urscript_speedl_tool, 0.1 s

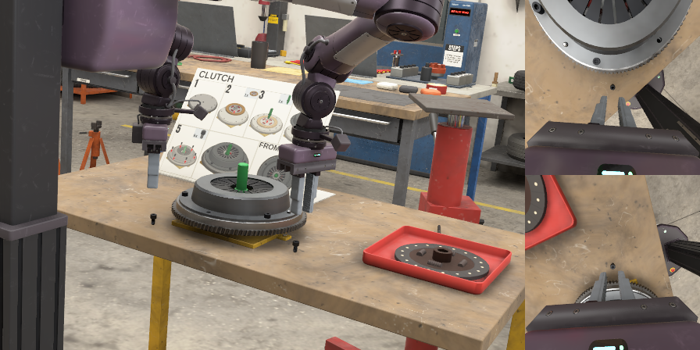R 111 403 1379, 0 100 0, -76 0 -65, 20. L -186 403 1477, 0 100 0, 11 0 -99, 20. Base. Camera 1296, 2 24 97, 100 -9 0

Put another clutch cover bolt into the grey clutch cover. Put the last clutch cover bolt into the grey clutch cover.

speedl(in_tool([0.003, -0.001, 0.115, 0.00, 0.00, 0.00]), a=5) # right
rq_move(208) # right
speedl(in_tool([0.002, -0.002, 0.120, -0.01, -0.02, -0.28]), a=5) # left
rq_move(209) # left
set_base([0.000, 0.000, 0.00])
